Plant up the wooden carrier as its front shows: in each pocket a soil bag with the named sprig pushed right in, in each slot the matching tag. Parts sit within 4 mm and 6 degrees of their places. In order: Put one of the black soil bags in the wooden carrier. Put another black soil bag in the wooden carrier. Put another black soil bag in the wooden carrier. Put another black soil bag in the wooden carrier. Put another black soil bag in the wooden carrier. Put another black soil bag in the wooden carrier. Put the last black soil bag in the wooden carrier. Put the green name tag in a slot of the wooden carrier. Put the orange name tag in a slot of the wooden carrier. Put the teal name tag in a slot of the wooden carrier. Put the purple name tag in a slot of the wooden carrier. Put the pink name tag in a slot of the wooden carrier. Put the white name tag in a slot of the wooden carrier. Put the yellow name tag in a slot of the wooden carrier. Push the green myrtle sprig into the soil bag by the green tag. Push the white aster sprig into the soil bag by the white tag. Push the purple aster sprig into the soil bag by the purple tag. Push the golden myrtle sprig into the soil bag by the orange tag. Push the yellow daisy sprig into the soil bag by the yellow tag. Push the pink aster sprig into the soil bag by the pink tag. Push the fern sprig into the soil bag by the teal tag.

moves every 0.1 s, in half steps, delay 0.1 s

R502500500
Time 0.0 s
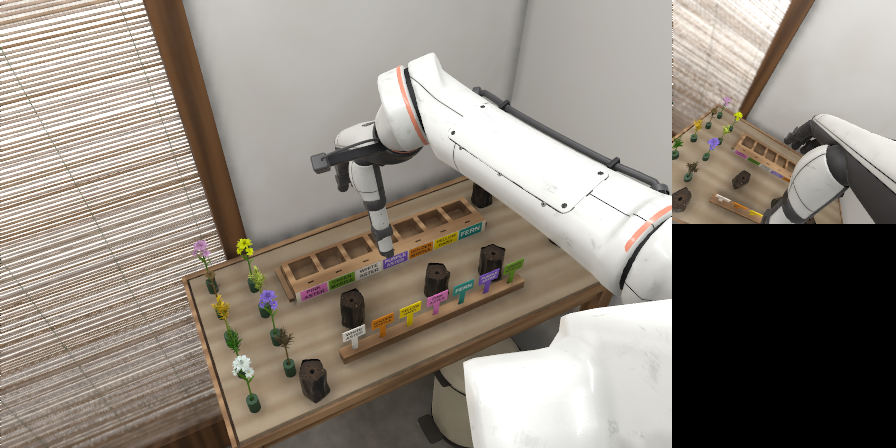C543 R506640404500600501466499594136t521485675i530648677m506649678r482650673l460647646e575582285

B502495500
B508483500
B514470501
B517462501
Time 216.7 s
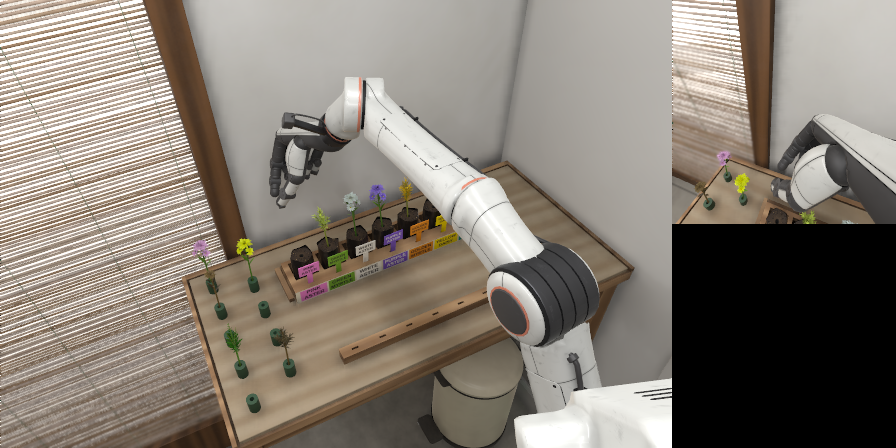C543 R461672453459589478459504591005t521547676i523584678m509562606r486557594l469556584e558630350

R468578476
R489588491
R500580496500502502500
R500560496
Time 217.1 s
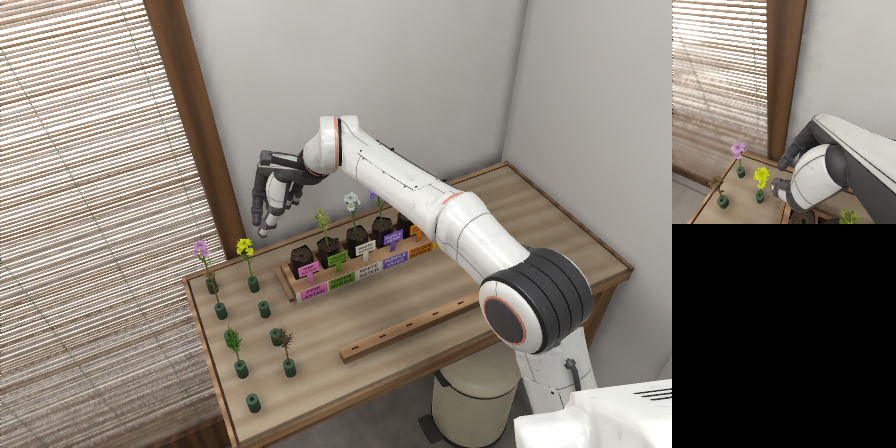C543 R452687447459588477458504591005t521547676i523585678m509562606r486557594l469556584e555629348

R496542496
R496524496
hold
hold
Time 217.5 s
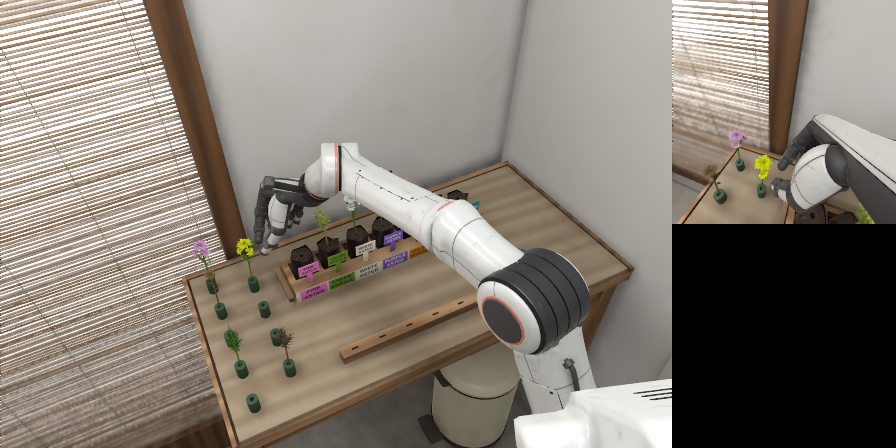C543 R451697447458588477459504591005t521547676i523585678m509562606r486557594l469556584e555630348

hold
hold
R504498498
R506498499
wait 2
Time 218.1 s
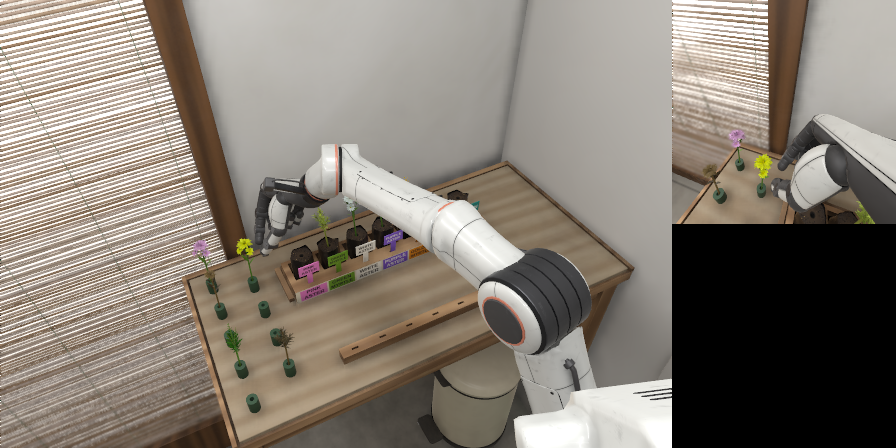C543 R452697447458588477459504591005t521547676i523585678m509562606r486557594l469556584e555629348

hold
R491512495
R479526490500500502500
R472538483
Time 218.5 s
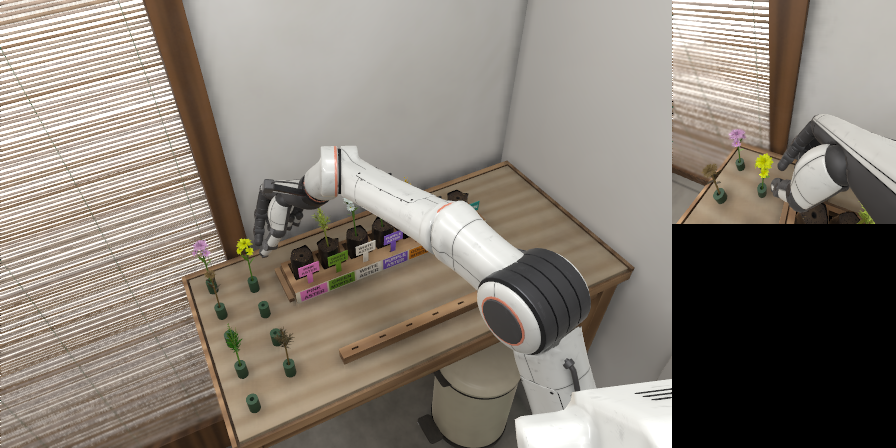C543 R450699446458588477459504591005t521547676i523585678m509562606r486557594l469556584e555630348

R472536483
R476530483
R483522490500500500500
R493510493
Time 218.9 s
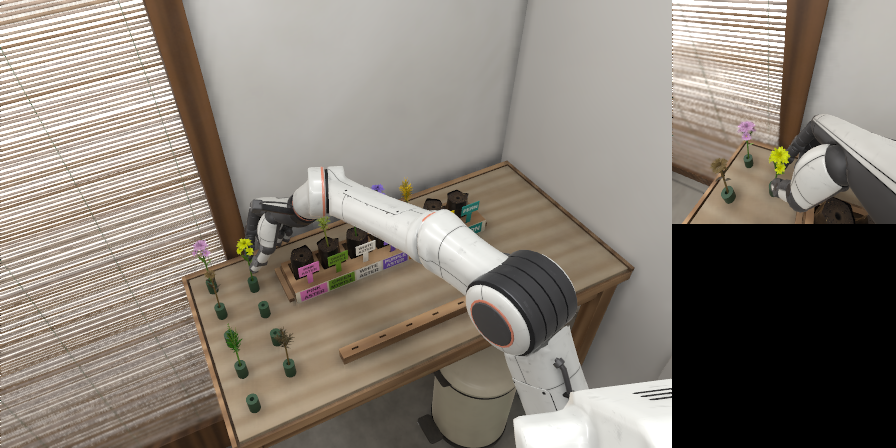C543 R444707443458588477459504591005t521547676i523585678m509562606r486557594l469556584e552631349

hold
hold
Rt500502500i499499500
Rt500504500i500497500
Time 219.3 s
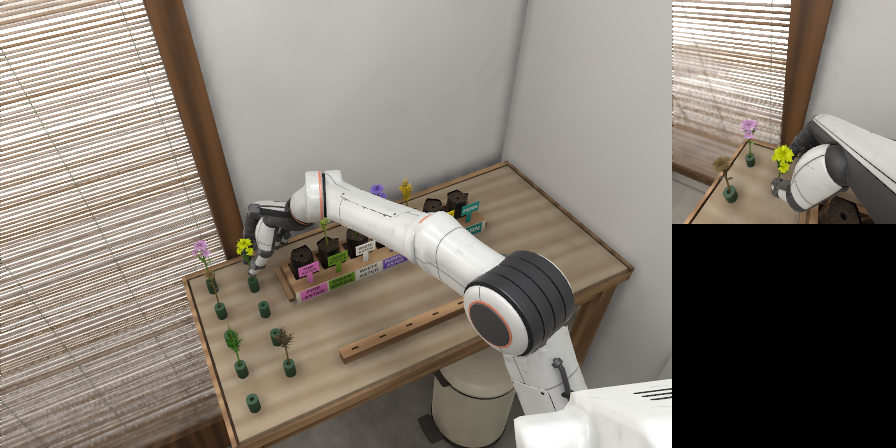C543 R443708443458588477459504591005t521547676i523584678m509562606r486557594l469556584e551631349

hold
Rt500504500i500496500
Ri500497500
Rt500503500i500496500
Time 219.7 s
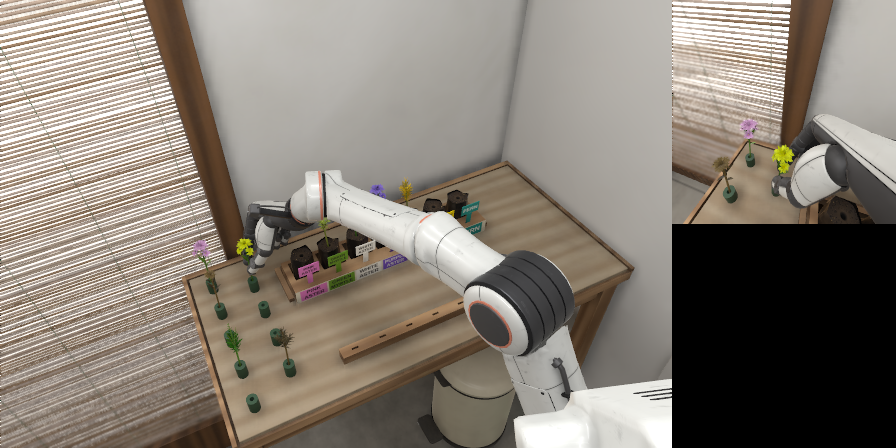C543 R443708443458588477459504591000t521552676i523581678m509562606r486557594l469556584e551631349

Rt500503500i500496500
Rt500503500i501496500
Rt500503500i501496500
Rt500501499i500498499m500500499
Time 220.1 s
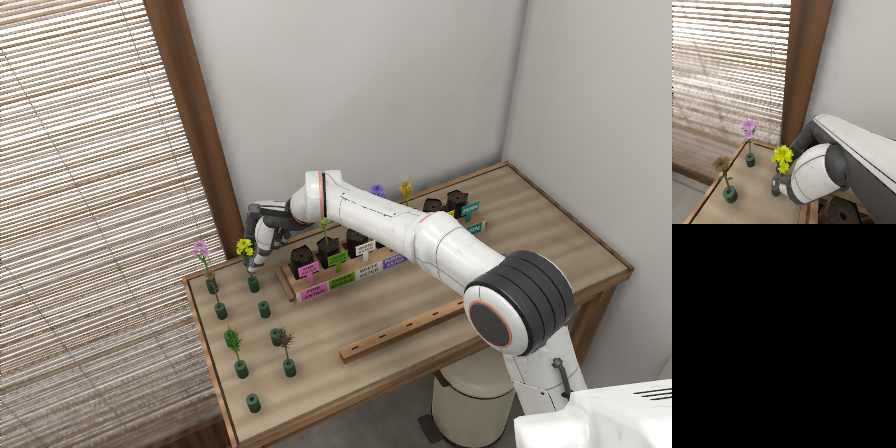C543 R443708443458588477459504591000t521555677i523577678m509562606r486557594l469556584e551631349

Rt500505498i500495498m500500497r500500497l501500498
Rt501508497i501493497m500499495r500500496l501501496
Rm500500495r500500496
Rm500500495r500500496l501501496
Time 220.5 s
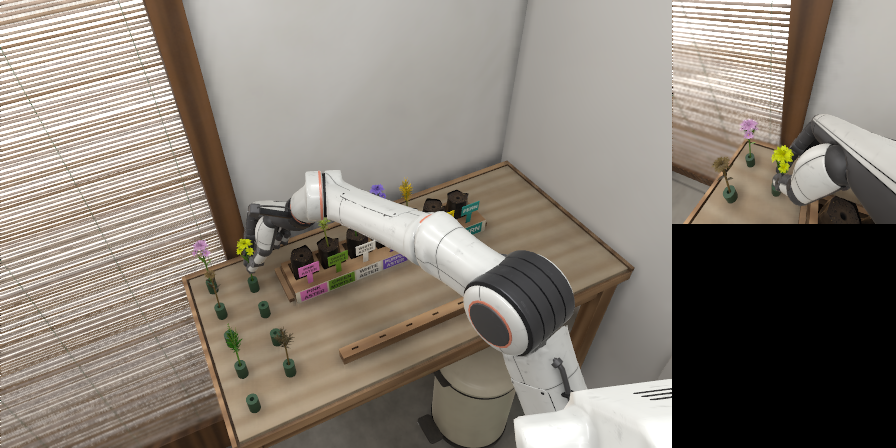C543 R443708443458588477459504591000t521556676i523576678m509562602r486557590l470556581e551631349

Ri501493498m500500496r500500496l501501497
Rm500500496r500501496l500501497
Rm500500496r499501496l500501497
R502494500m501500496r499501496l500501497
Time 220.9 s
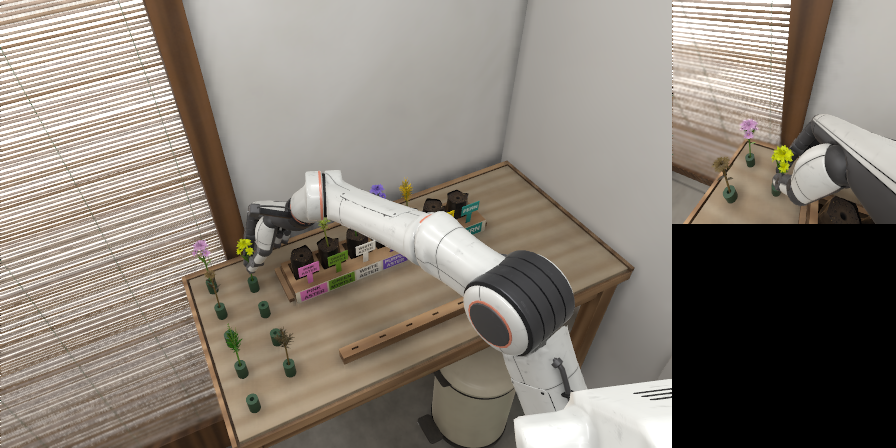C543 R443708443458588477459504591000t521556676i523576678m509562596r486558585l470558577e551631349

R504472500m501500496r500501496l500501497
R504444502m500500496r500501497l500501497
R504418502
R504406502m500502498r499502498
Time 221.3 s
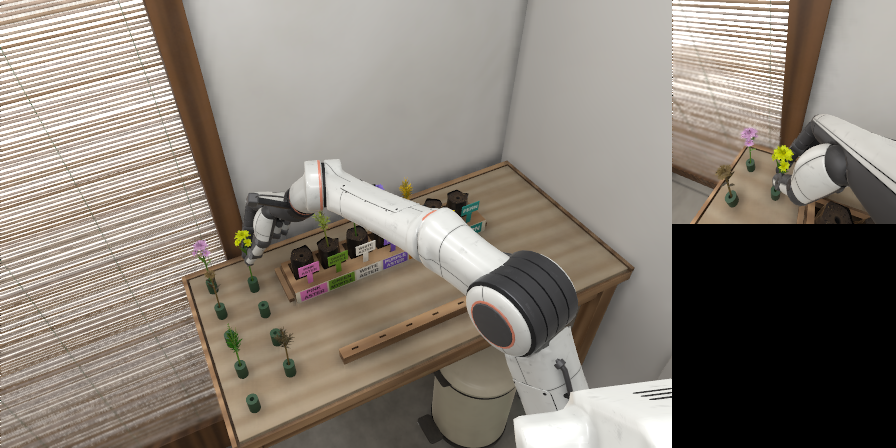C543 R444700443458588477459504591000t521556676i523575678m509562591r486559581l469559573e552631348

R508396501
R518396500
R548416501
R580444503502500500500
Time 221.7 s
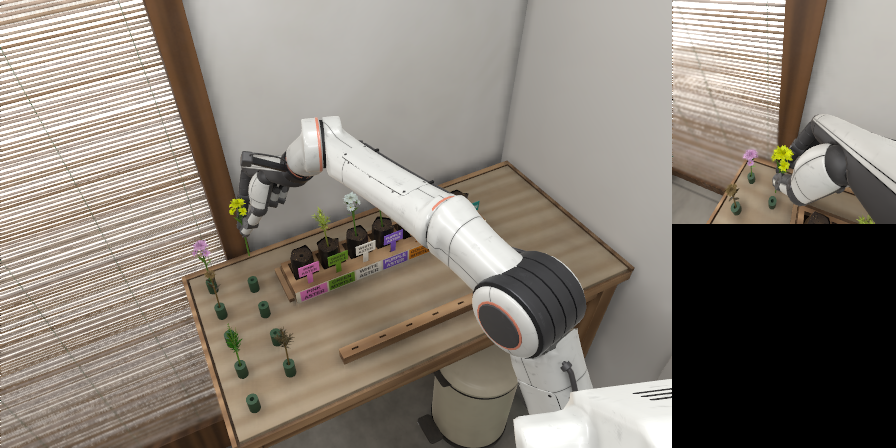C543 R446679443458588477459504591000t522556676i523575678m509564589r486560580l469559572e553630347

R602472506
R610490504
R610500504500498498500
R612500505502498498500
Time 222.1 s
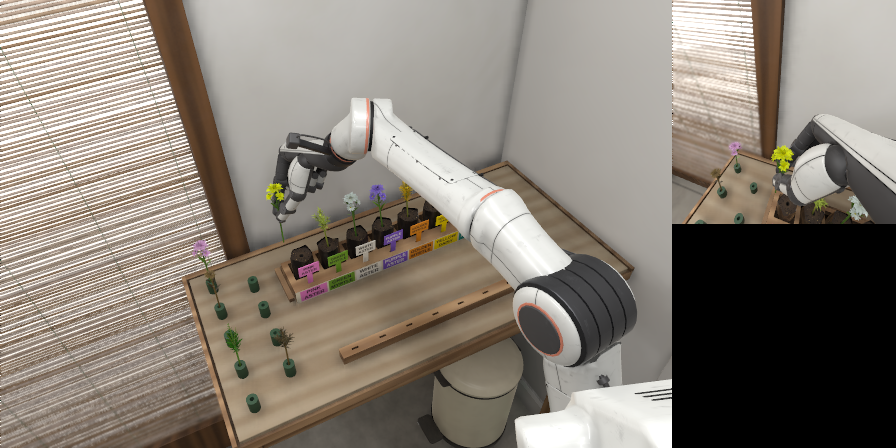C543 R468674445457588479460503591000t522556676i523575678m509564589r485560580l469559572e563624341

R612500505
R612500505
R612500505500498496500
R610500506502498496500
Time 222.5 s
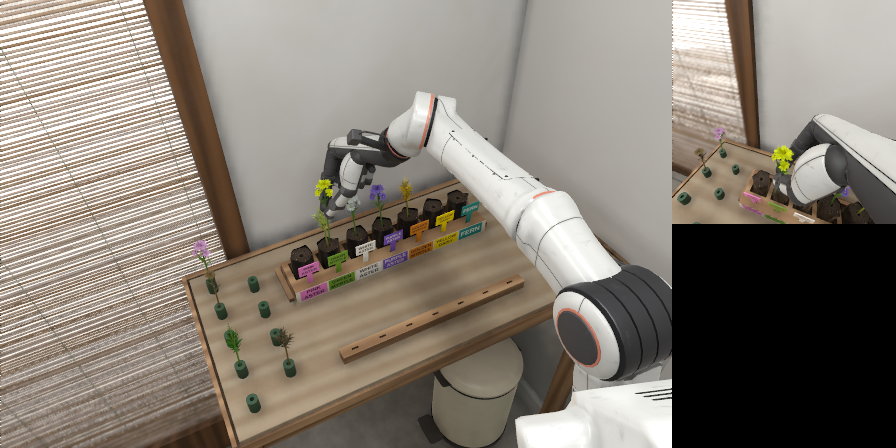C543 R491674446458588480459501591000t522556676i523575678m509564589r485560580l469559572e571621334

R612502509
R609500512502500498500
R609500518
R608500522
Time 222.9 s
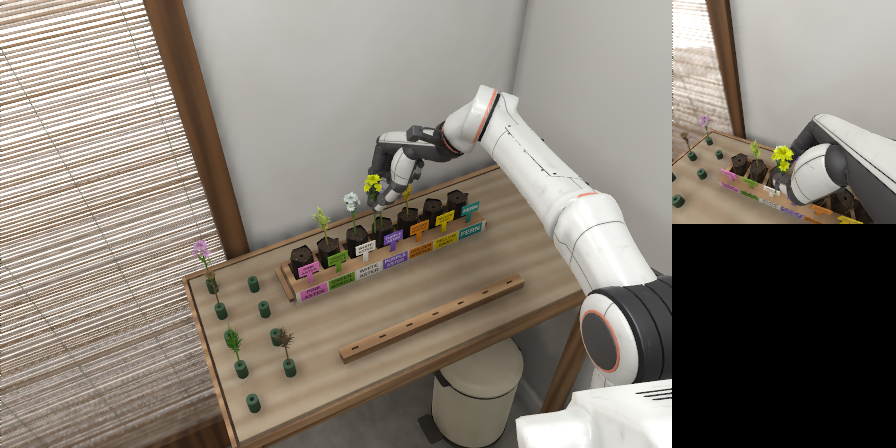C543 R515673448458589482459499591000t522556676i523575678m509564589r485560580l469559572e576620329

R603502532500500498500
R600502542502500498500
R586502560
R572502579502498498500
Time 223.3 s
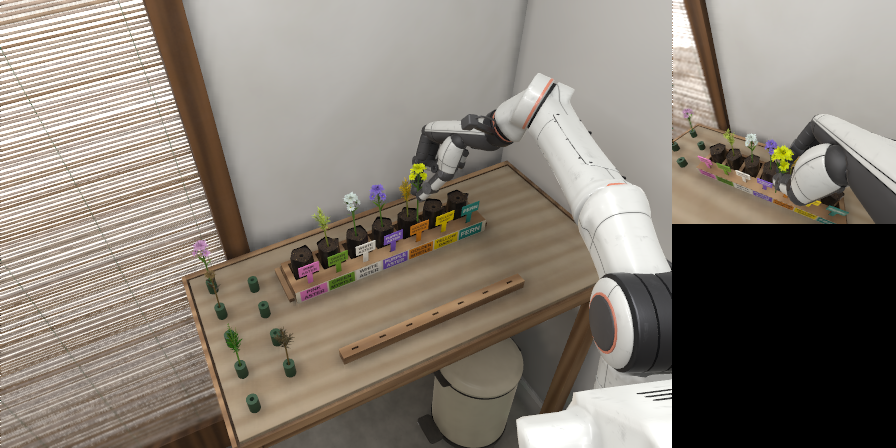C543 R537674456459590483459498591000t522556676i523575678m509564589r485560580l469559572e579621333

R546504594
R525508597502500498500
R511526582
R505544561
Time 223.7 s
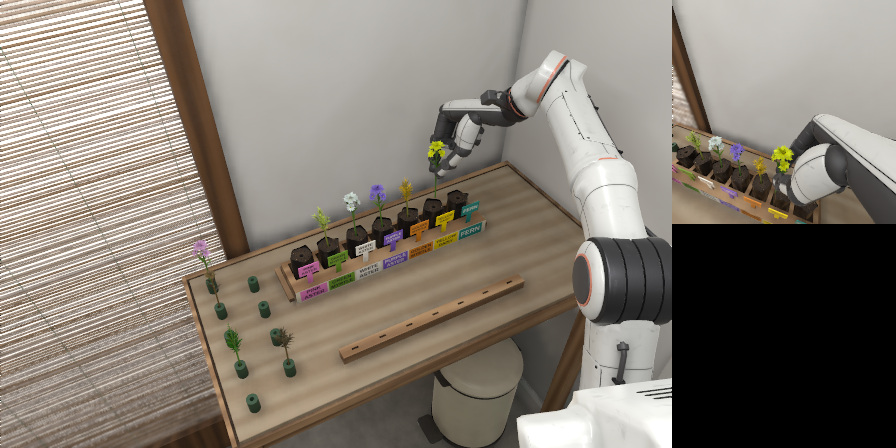C543 R546675476460590483458498591000t522556676i523575678m509564589r485560580l469559572e582628353

R502548532
R501540512
R498520500
R498508498
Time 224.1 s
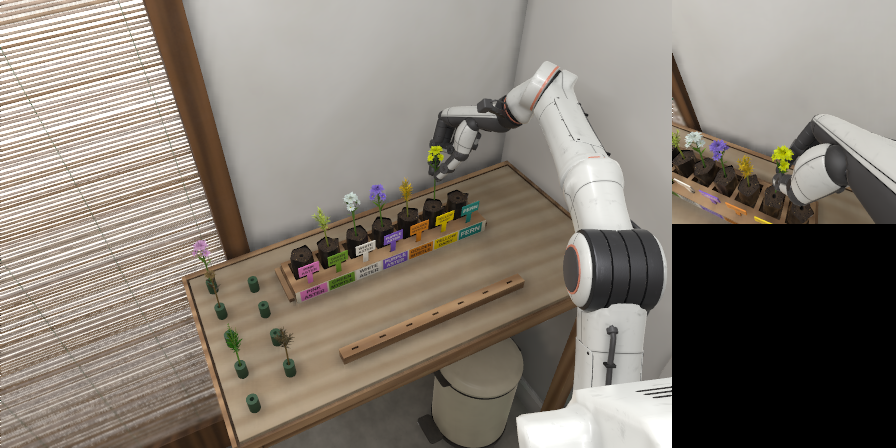C543 R547685482460590483458498591000t522556676i523575678m509564589r485560580l469559572e583633361

hold
hold
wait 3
R498498496
hold
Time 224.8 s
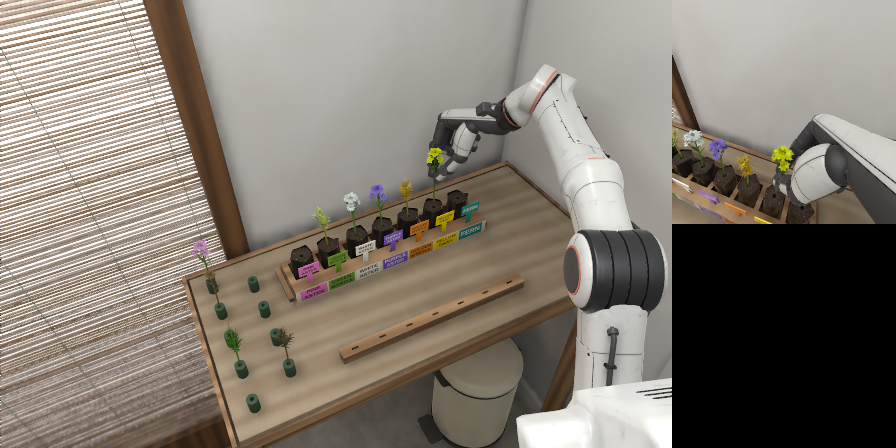C543 R546685482460590484459498591000t522556676i523575678m509564589r485560580l469559572e583633361

hold
hold
R500500498
R500506498
R500508498
